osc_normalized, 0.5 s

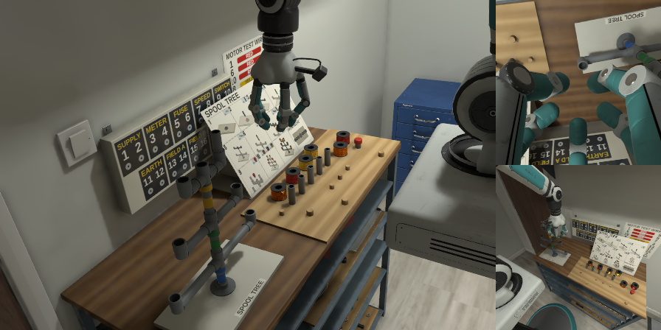R 457 25 374, 5 8 -100, 87 49 8, 37, tips 0 -27 146, 25 -8 147, 15 21 147, -16 21 146, -26 -8 146. Base. Camera 12 757 767, 51 -70 -50, -84 -54 -10

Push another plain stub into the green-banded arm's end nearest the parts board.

[0.128, -0.493, -0.511, 0.061, -0.106, 0.267, 0.53, 0.000, 0.000, 0.000, 0.000, 0.000, 0.000, 0.000, 0.000, 0.000, 0.000, 0.000, 0.000, 0.000, 0.000, 0.000, 0.000, 0.000, 0.000]
